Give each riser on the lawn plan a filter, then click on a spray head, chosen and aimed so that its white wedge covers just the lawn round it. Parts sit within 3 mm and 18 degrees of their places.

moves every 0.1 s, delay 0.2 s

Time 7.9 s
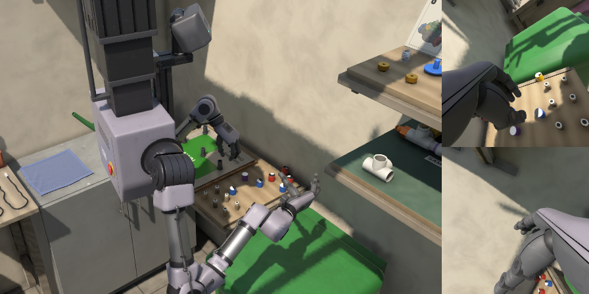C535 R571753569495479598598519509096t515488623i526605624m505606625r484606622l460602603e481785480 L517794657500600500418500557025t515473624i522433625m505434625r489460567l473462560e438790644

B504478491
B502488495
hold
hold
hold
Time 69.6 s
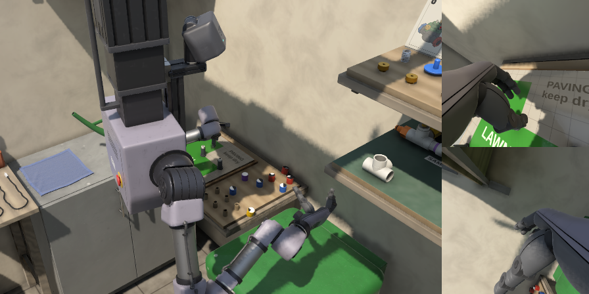C535 R577753556498479598598519506096t515488623i526605624m505606625r484606622l460602603e485785470 L504816719499600501478500402039t515480624i523426625m505426625r489460566l473462559e429783653

L540500468500530499500
L540501468499529500500
L541501467499530500500
L540501468500530500500
L539501469500530500500
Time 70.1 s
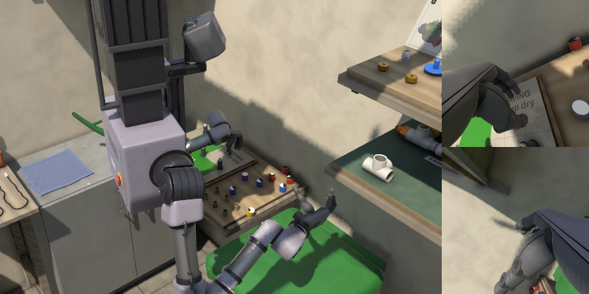C535 R577753556498479598598519506096t515488623i526605624m505606625r484606622l460602603e485785470 L525817702499600500431500428039t515480624i523426625m505426625r489460566l473462559e441787643

L540502468499530499500
L540502468499529499500
L539502468500529500500
L540503468500529500500
L541504468500529500500
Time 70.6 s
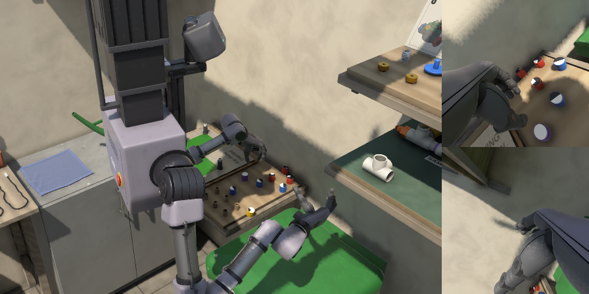C535 R577753556498479598598519506096t515488623i526605624m505606625r484606622l460602603e485785470 L546817684500600500403500474039t515480624i523426625m505426625r489460566l473462559e458787637

L539505469500525500500
L538505470499520500500
L532506474499513499500
L523506481500506499500
L511505490
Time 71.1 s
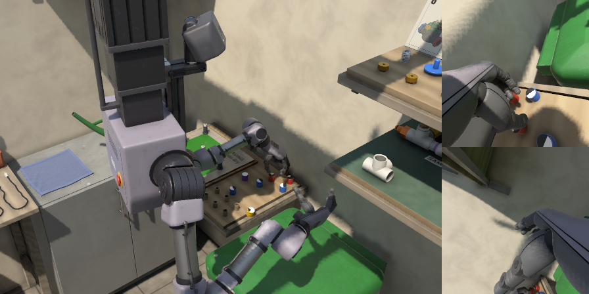C535 R577753556498479598598519506096t515488623i526605624m505606625r484606622l460602603e485785470 L567820668499600500402499519039t515480624i523426625m505426625r489460566l473462559e478780631

hold
L500500500500500500500
hold
L500502500
L500512501
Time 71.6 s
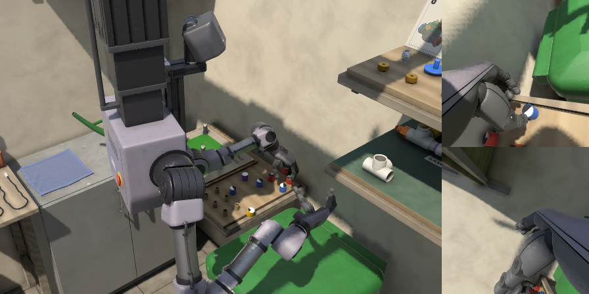C535 R577753556498479598598519506096t515488623i526605624m505606625r484606622l460602603e485785470 L571821664500600500402500522039t515480624i523426625m505426625r489460566l473462559e480779630

L500523502
L500531501
L500531500t500499500i500501500m500502500
L500524500m500501500
L500514500t501487498i500506499m500506498r500500499l500500499
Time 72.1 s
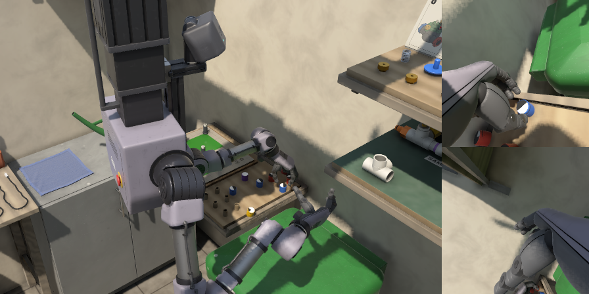C535 R577753556498479598598519506096t515488623i526605624m505606625r484606622l460602603e485785470 L571830664500600500402500522039t515480624i523426625m505426625r489460566l473462559e480779630

L500506500t500499500i500501500m500501500r500500501l500500501
L500502500t500499500i500501500m500501500l500500501
Lt501486497i499508499m500507499r500500499l500500499
Lt500501501i500500501m500500501r500500499l500501500
Li500499501m500499501r500500501
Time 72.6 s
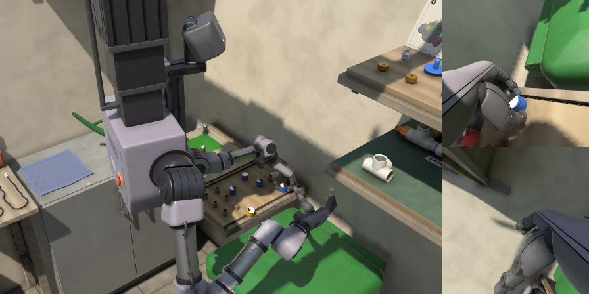C535 R577753556498479598598519506096t515488623i526605624m505606625r484606622l460602603e485785470 L571837664500600500402500522031t515475624i523430625m505430625r489460566l473462560e481779630

Lt501485496i499508498m500508497r500500499l500500499
Lt504462483i498521493m500520492r500500497l500500498
Lt507452472i498527489m500525488l500500497
Lr500500497
Li498527489m500525488r500500497l500500498
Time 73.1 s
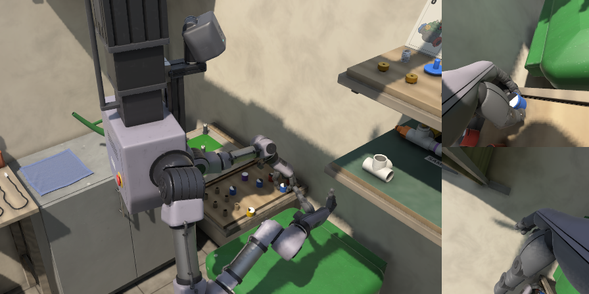C535 R577753556498479598598519506096t515488623i526605624m505606625r484606622l460602603e485785470 L571837664500600500402500522021t515469623i522433625m505433624r489460564l473463558e481779630

Lt507456474l500500498
Lm500526487r500500497l500500498
hold
Lr500499497l500499498
L500498500
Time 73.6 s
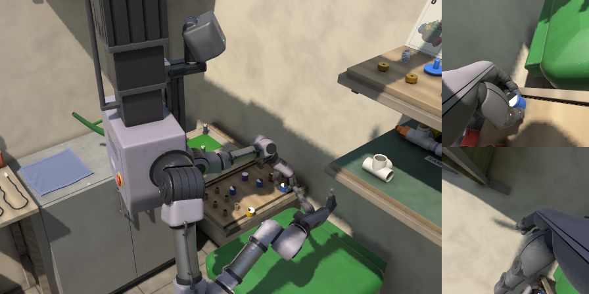C535 R577753556498479598598519506096t515488623i526605624m505606625r484606622l460602603e485785470 L571837664500600500402500522020t514468623i522433625m505433625r489460559l473463554e481779630

L500489500
L498477502500499500500t509456473i498527489r500499499l500499498
L491467508500495500500
L481462515500489500500
L471465523500482500500r500499499l500499499
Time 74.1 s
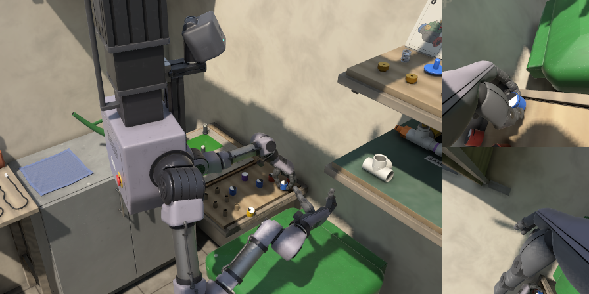C535 R577753556498479598598519506096t515488623i526605624m505606625r484606622l460602603e485785470 L571832665500600500402500521020t514468623i522434625m505433625r488459557l473462552e480779630

L464472529500476501500
L459479532500472501500
L458483533500472500500
L458487534500472500500
L457489536500471500500
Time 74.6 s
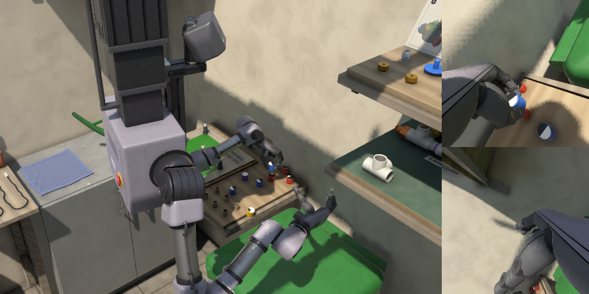C535 R577753556498479598598519506096t515488623i526605624m505606625r484606622l460602603e485785469 L554815679500600500402500482020t514468623i522433625m505433625r488457556l472460551e462786634

L456492536500471500500
L456493535500472501500
L457494534500472501500
L457495534500472500500
L457497534500472500500
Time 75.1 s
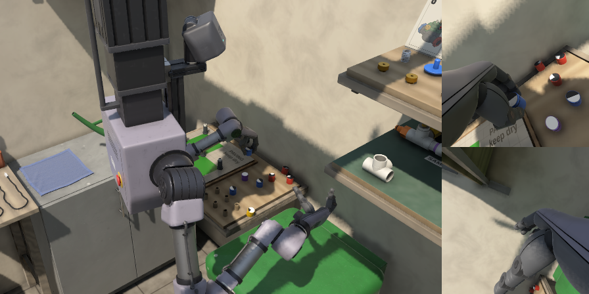C535 R577753556498479598598519506096t515488623i526605624m505606625r484606622l460602603e485785469 L533810695500600500421500439020t514468623i522433625m505433625r488457555l472460551e447787642

L456497536500471501500
L457497535500472500500t510456474
L456498536500471500500
L456499535500472501500
L456499535500471501500
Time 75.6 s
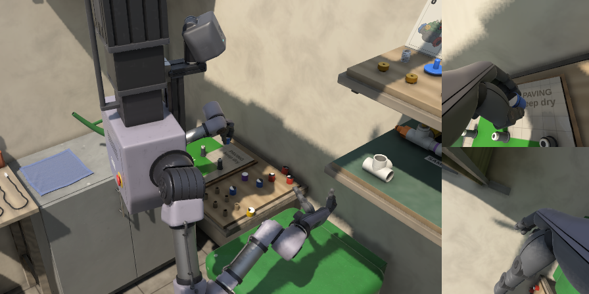C535 R577753556498479598598519506096t515488623i526605624m505606625r484606622l460602603e485785469 L508808716500600500466500406020t516468623i522433625m505434625r488457555l472460551e427780658

L456500535501471500500
L456501535501472500500
L456501535500472500500
L457501535500473501500t505455473
L458502533500478501500
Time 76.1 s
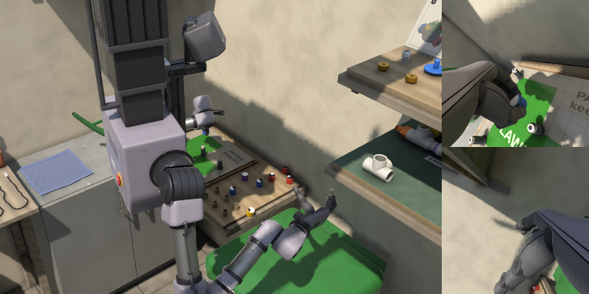C535 R577753556498479598598519506096t515488623i526605624m505606625r484606622l460602603e485785470 L487808733500600500512500401020t518468623i522433625m505434624r488457555l472460551e418770668

L462503530500484500500
L469503524500490500500
L478503518
L489502509
L496501503
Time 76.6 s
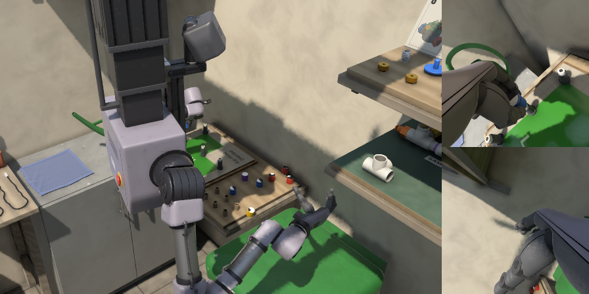C535 R577753556498479598598519506096t515488623i526605624m505606625r484606622l460602603e485785470 L467809749500600499546499411020t517468623i522433625m505434625r488457555l472460551e412759676

L500500500501500500500
hold
Lt505455473
L500502499
L500511498500502501500
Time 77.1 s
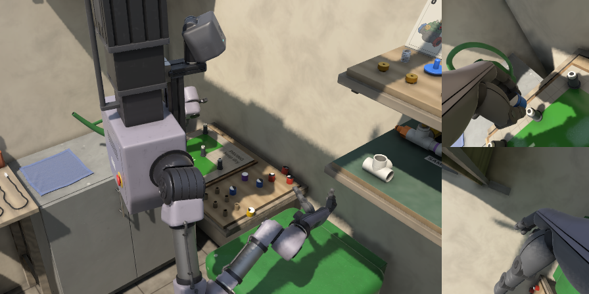C535 R577753556498479598598519506096t515488623i526605624m505606625r484606622l460602603e485785470 L464810752500600500547500412020t517468623i522433625m505434625r488457555l472460551e411757677

L501520497500505501500
L501524497500505500500
L500522499
L500519500
L500516500
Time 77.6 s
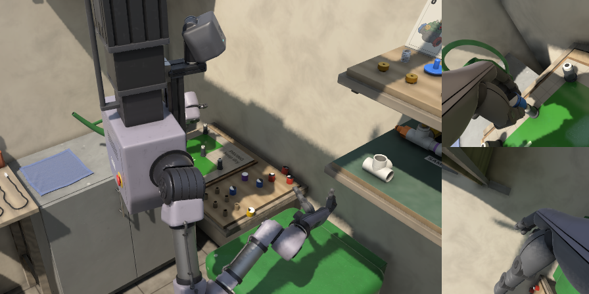C535 R577753556498479598598519506096t515488623i526605624m505606625r484606622l460602603e485785470 L464816751499600500542500409020t515468623i522433625m505434625r488457555l472460551e412761674

L499514499
L499512497
hold
L499508496499500500500
hold
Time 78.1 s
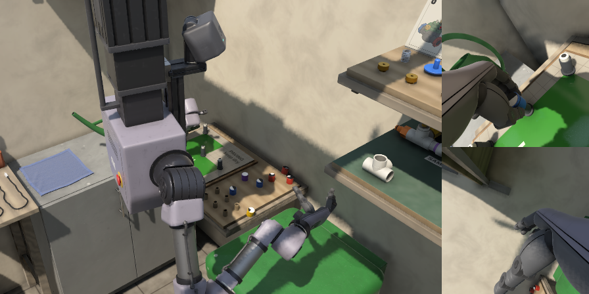C535 R577753556498479598598519506096t515488623i526605624m505606625r484606622l460602603e485785470 L464823751500600501542501409020t515468623i522434625m505434625r488457555l472460551e414766671

hold
L498512495
L497517493
L497519492
L496520491
L496520490
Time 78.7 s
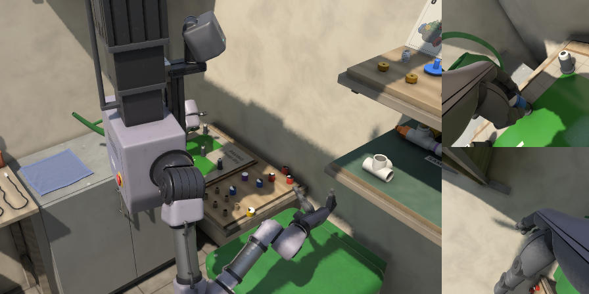C535 R577753556498479598598519506096t515488623i526605624m505606625r484606622l460602603e485785470 L464825751500600502542502409020t515468623i522434625m505434625r488457555l472460551e415767670

L496519491
L497514493
L498508496t507454472m500524488
L499503498
L500500499
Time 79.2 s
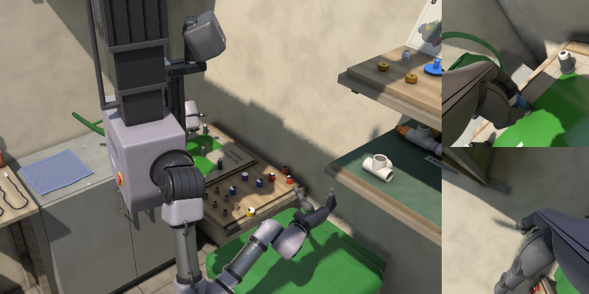C535 R577753557498479598598519506096t515488623i526605624m505606625r484606622l460602603e485785470 L464825751500600502541502409020t515468623i522434625m505434624r488457555l472460551e414767670

L500499500
hold
hold
hold
hold
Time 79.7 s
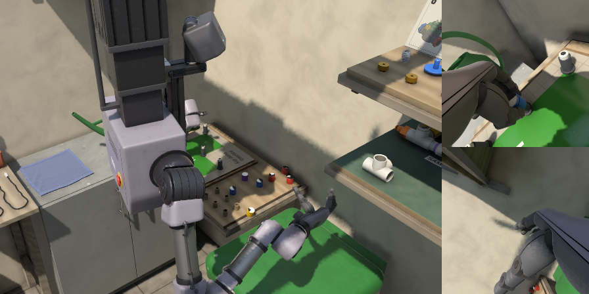C535 R577753556498479598598519506096t515488623i526605624m505606625r484606622l460602603e485785470 L464825751500600500542500409020t515469623i522434625m505434624r488457555l472460551e415766671

hold
L499499500
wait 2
Lt505464482i498520493m500519492
Lt502486496i499507498m500507498
Lt500501500i500499500m500499500
hold
Li500499500
Lt500500499m500499500
Lt500502500i500498500m500497500
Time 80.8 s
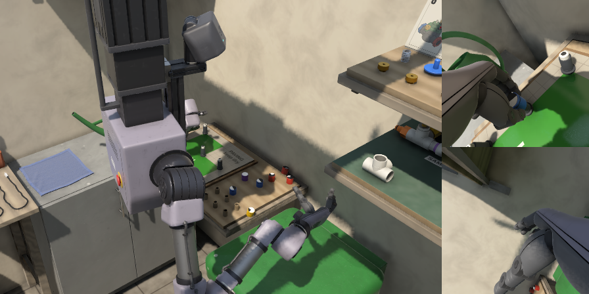C535 R577753556498479598598519506096t515488623i526605624m505606625r484606622l460602603e485785470 L464824751500600500542500409025t515471624i522432625m505432625r488457555l472460551e415766671

Lt500503500i500496500m500496500
L500498500t500503500i500496500m500496500r500500501
L500489500t500508500i501494500m500495500r500502505l500501504
L503479499500501500500i500496500r500503506
L515478491500504500500t500504501i500499500m500499500r500502506l500501505
L528483480500508500500m500501500r500500505l500501505
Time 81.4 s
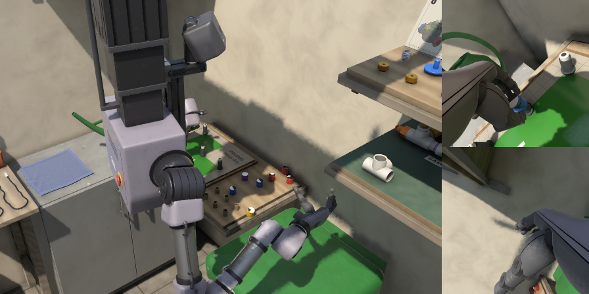C535 R577753556498479598598519506096t515488623i526605624m505606625r484606622l460602603e485785470 L464823751500600500542500409035t515476623i523427625m505426625r488458557l472461551e414765672

L538492472499516500500i500502500r500500504l500501504
L541496471499524500500l500501503
L542498471500528500500
L541499472500529500500r500500501
L542500472499530499500
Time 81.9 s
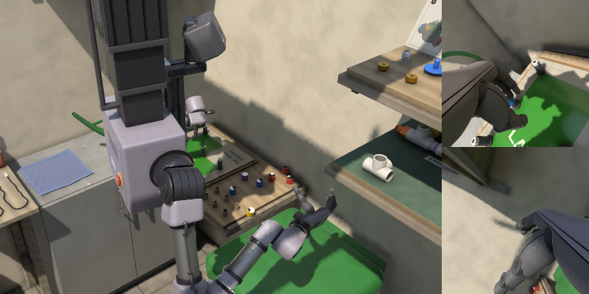C535 R577753556498479598598519506096t515488623i526605624m505606625r484606622l460602603e485785470 L478815741499600500521500402040t515480624i523426625m505426625r489460565l473462559e414767670

L542500472499529499500
L540500472500528500500
L541500471500529500500
L540501472500529499500
L540500473500529499500
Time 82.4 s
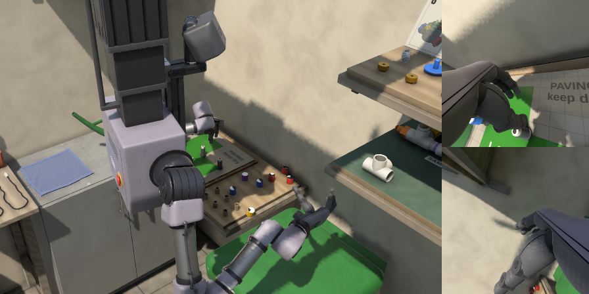C535 R577753556498479598598519506096t515488623i526605624m505606625r484606622l460602603e485785470 L500815726499600500468500405039t515480624i523426625m505426625r489460566l473463559e421776662

L540501472499529500500
L540501472499528500500
L541502472500529500500
L540502472500528500500
L540503472499528499500
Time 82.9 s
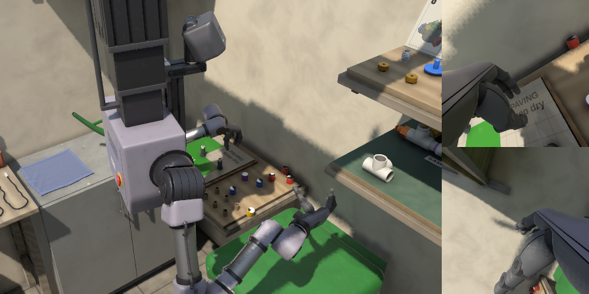C535 R577753556498479598598519506096t515488623i526605624m505606625r484606622l460602603e485785470 L523815709499600500421500438039t515480624i523426625m505426625r489460566l473463559e437783653

L542503472499529499500
L541504472500530500500
L541505472500529500500
L540506472500525500500
L537508474500520500500
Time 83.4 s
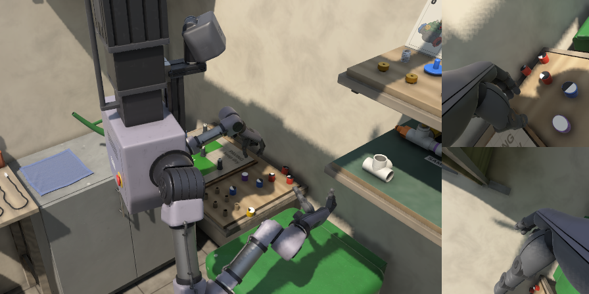C535 R577753556498479598598519506096t515488623i526605624m505606625r484606622l460602603e485785470 L543817695499600500402499481039t515480624i523426625m505426625r489460566l473463559e453783649

L531509478500513500500
L523509484500507500500
L511506492
L503502497
hold
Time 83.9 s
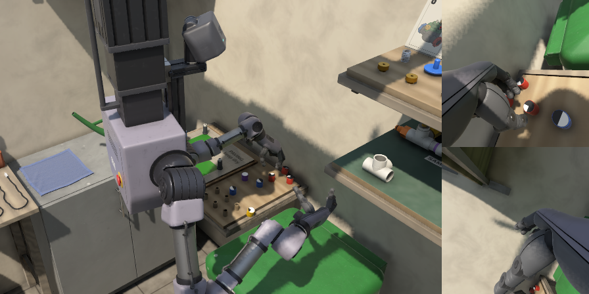C535 R577753556498479598598519506096t515488623i526605624m505606625r484606622l460602603e485785470 L560821683499600500401499513039t515480624i523426625m505426625r489460566l473463559e471780643

hold
L500512501
L500525501
L500532500500500499500
L500532500t500498500i500501500m500501500
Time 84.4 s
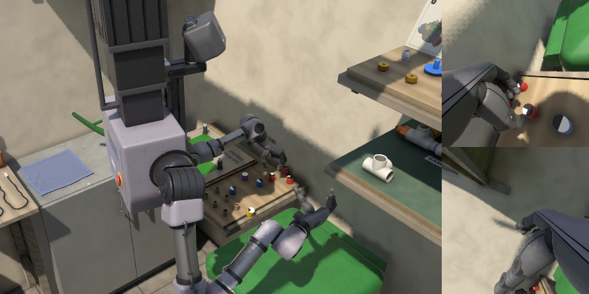C535 R577753556498479598598519506096t515488623i526605624m505606625r484606622l460602603e485785470 L561823682499600500401499513039t515480624i523426625m505426625r489460566l473463559e472779642

L500523500t501499500
L500514500t501487498i500505499m500505499r500500499l500500499
Lt500499500i500501500m500501500r500499500l500499500
L500502499t500498500r500499500
Lt501486496i499507499m500507498r500500498l500500499
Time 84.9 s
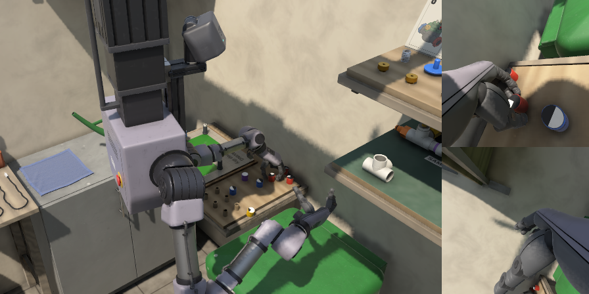C535 R577753556498479598598519506096t515488623i526605624m505606625r484606622l460602603e485785470 L561836682500600500401500513034t515476624i523428625m505428625r489460566l473463559e473779641

L500500500t500501500i500500501m500500501r500501500l500501500
Lt500504501i500499501m500502501
Lt501486496i499508498m500507498r500500499
Lt504463485i498520494m500518493r500500497l500500498
Lt507452472i498526489m500524488
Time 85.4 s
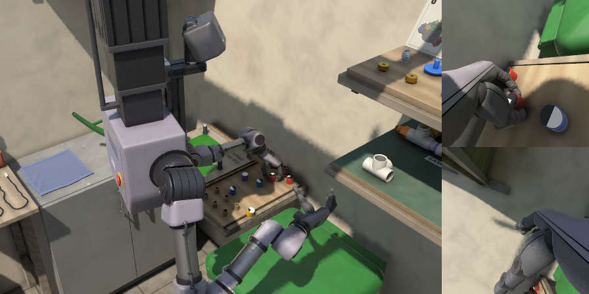C535 R577753556498479598598519506096t515488623i526605624m505606625r484606622l460602603e485785470 L561837682500600500401500513029t515473624i523430626m505430625r489460566l473463559e473780641

Lt507455474i498526490r500500497l500500497
Lt507456473i498527489m500525488r500500497
Ll500500498
Lr500499497l500500498
hold
